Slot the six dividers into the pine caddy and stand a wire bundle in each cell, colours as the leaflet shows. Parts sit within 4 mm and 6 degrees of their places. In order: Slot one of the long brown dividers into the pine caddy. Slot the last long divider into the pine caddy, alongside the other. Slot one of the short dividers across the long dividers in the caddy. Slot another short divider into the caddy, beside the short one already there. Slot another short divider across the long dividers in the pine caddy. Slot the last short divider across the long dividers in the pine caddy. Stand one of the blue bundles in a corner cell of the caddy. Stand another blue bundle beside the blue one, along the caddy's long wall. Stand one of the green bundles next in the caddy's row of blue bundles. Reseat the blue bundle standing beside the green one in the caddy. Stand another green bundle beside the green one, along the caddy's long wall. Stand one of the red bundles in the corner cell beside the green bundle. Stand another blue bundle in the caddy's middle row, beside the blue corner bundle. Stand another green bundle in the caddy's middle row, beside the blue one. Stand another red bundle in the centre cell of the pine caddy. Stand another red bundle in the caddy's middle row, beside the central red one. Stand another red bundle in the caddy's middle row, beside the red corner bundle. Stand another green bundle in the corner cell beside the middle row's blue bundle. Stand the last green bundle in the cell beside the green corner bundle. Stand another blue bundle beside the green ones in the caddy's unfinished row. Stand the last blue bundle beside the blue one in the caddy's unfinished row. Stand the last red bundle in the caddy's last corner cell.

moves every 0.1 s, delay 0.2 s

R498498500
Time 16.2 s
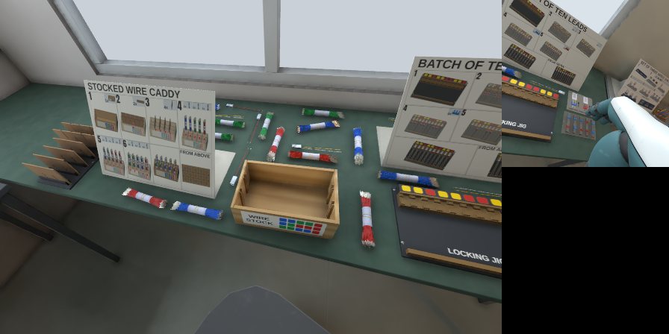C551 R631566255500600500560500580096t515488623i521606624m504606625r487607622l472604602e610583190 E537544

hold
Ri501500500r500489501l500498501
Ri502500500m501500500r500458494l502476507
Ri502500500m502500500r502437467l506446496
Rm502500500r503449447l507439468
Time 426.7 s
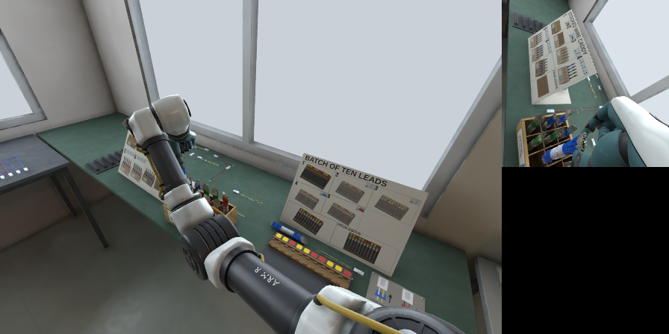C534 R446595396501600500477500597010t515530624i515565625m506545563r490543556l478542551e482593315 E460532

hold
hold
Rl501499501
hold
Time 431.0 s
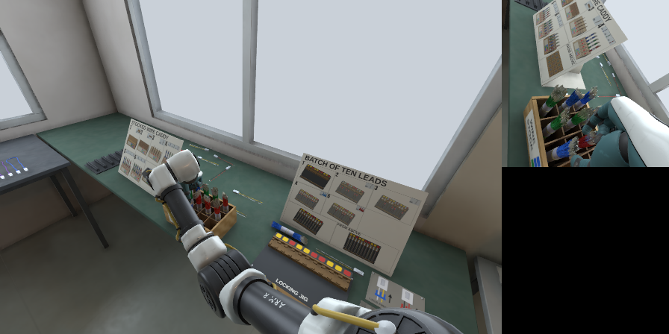C534 R448627397498600501480499598019t515523624i515571625m506543572r490541565l478539559e490611308 E460532

R545484504500514506500
R553491503499515504500
R555497502498515502500
R554502501498514500500
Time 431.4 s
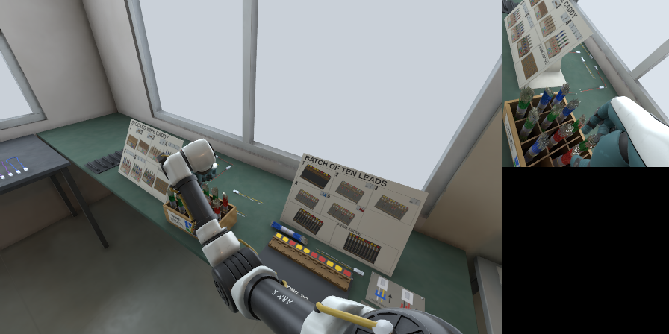C534 R466622399491600501500499600019t515523624i515571625m506543574r490540566l478539559e500614311 E460532

R553507499498514498500
R553510497498513497500
R553512496497512496500
R553514495497511495500
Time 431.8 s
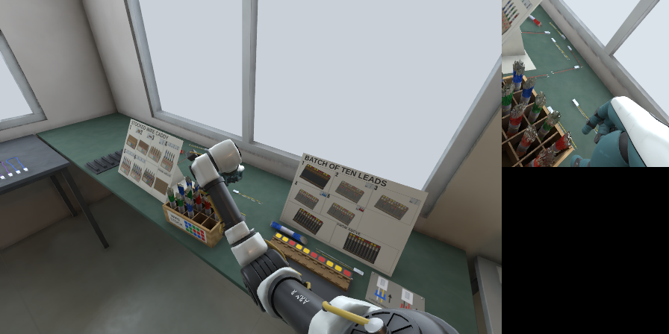C534 R486625399493600500517501599019t515523624i515571625m506543574r490540566l478539559e515619313 E460532

R551516494497511495500
R551517492497511494500
R550517491496510494500
R550518490496510493500
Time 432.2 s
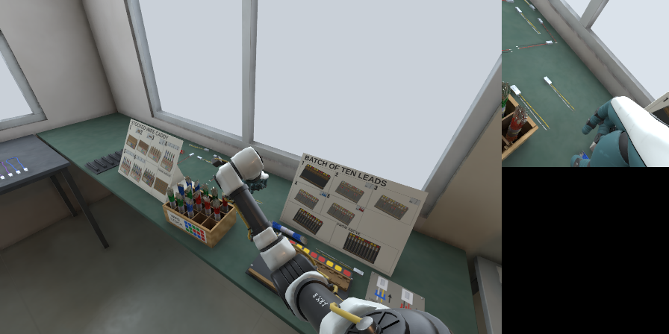C534 R507632397499600497532503595019t515523624i515571625m506543574r490540566l478539559e532622312 E460532

R549519490496510493500
R548520488496509493500
R548520487496508494500
R547521486496508494500
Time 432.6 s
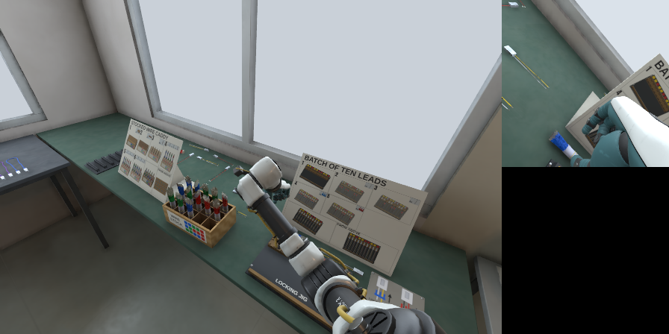C534 R528641392508599490545505589019t515523624i515571625m506543574r490540566l478539559e549622309 E460532

R543521486496508495500
R536522487496507497500
R527520489497505498500
R519517490498504499500
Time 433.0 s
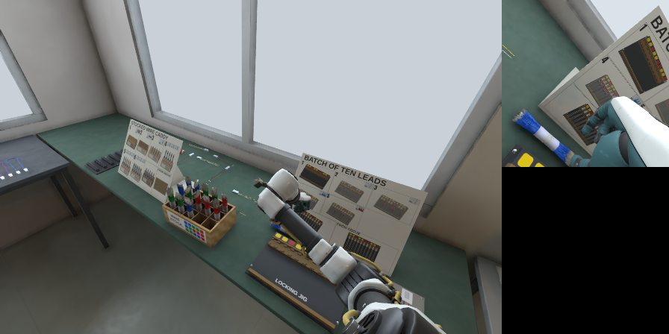C534 R547652386512598483556507583019t515523624i515571625m506543574r490540566l478539559e565618305 E460532

R512512493499502500500
hold
hold
R499498499
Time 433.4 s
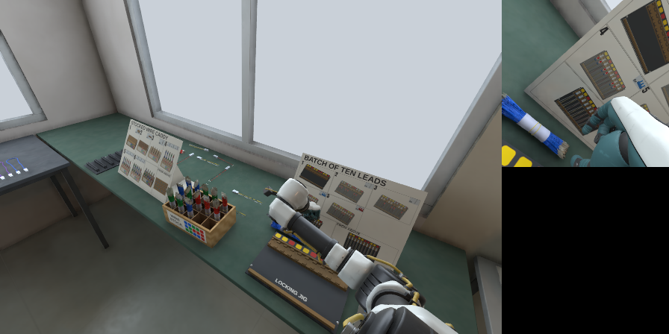C534 R551656384512597481558508581019t515523624i515571625m506543574r490540566l478539559e571616303 E460532

hold
R500500499
R501509498
R501519496
R501526495499500501500
R502528495
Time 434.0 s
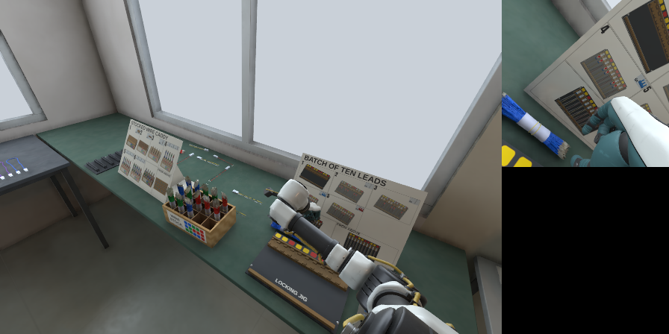C534 R552659384512597481558508581019t515523624i515571625m506543574r490540566l478539559e571618302 E460532

R501524496
R500517496
R500508498
hold
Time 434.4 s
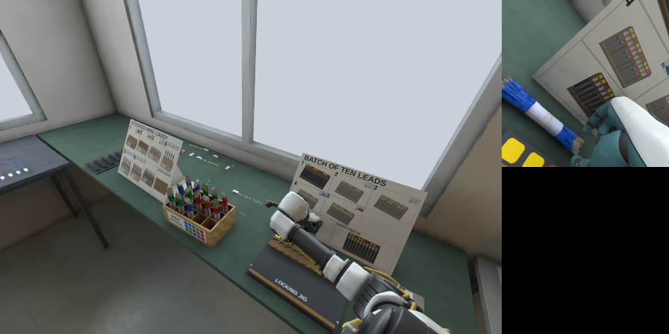C534 R552670382511597480558510581019t515523624i515571625m506543574r490540566l478539559e568622298 E460532

hold
hold
Rt501504500i500496500
hold
Ri500496500
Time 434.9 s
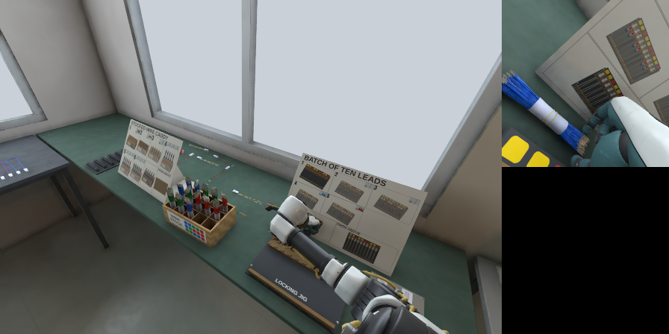C534 R552671382511597481558509581016t515525624i515570625m506543574r490540566l478539559e568622298 E460532

Rt500503500i500496500
Rt500503500i500496500
Ri500496500
Rt500501500i500498500
Rt500502499i500497499m500500498r500500498l501500499
Rt500504499i500496499m500500497r500500497l501500498
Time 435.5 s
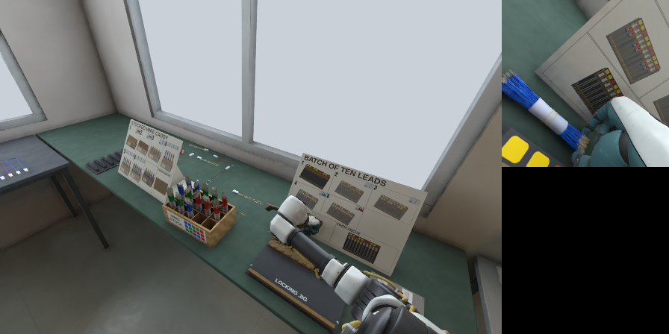C534 R552671382511597481558509581012t515528624i515566626m506543574r490540566l478539559e568622298 E460532

hold
Rm500500497r500501498l500500498
Rr500501498
hold
R499497499
R498488500501499499500
